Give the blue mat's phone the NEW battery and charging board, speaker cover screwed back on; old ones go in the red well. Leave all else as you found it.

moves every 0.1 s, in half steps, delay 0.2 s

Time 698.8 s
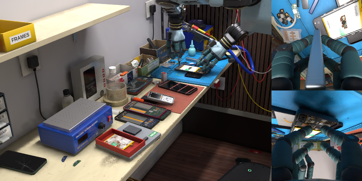C526 R570656634429570506492500400014t519485631i519515631m481515631r481486631e674600668 L541648653500600503544503410007t519513631i519489631m481495630r481506630e529563582

L500502507501562502500i502526485
Rt501499500 L500494500501528502500i502526485
L499490494501488502500i502526485
L500488488498452501500i502526485e495480499
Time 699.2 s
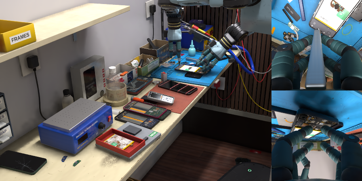C526 R570656634429570505492500400014t519485631i519515631m481515631r481486631e674600668 L541648656502600503493503400007t519512631i519489631m481495630r481506630e530565583

Ri500502501 L503490482500412500500i502526485
L508494479500380500500i502526485
L512498477500358500500i502526485
L514500477500350500500i502526485
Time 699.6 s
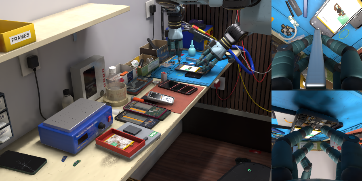C526 R570656634429570505492500400014t519485631i519515631m481515631r481486631e674600668 L541646654500600503523503403007t519513631i519489631m481495630r481506630e529562582

L519502481500346500500i502526485
L522502486500346500500i502526485
L526500493500346500500i502526485e513490513
L527500498502346499500i502526485e516490518
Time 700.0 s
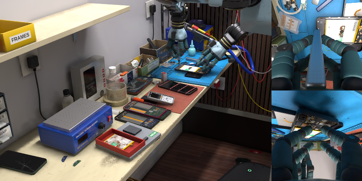C526 R570656634429570505492500400014t519485631i519515631m481515631r481486631e674600668 L543646650498600502588503453007t519513631i519489631m481495630r481506630e528560582

L528498504502348499500i502526485
L524498509502348499500i502526485
L523498514500348500500i502526485
L519500519500346500500i502526485
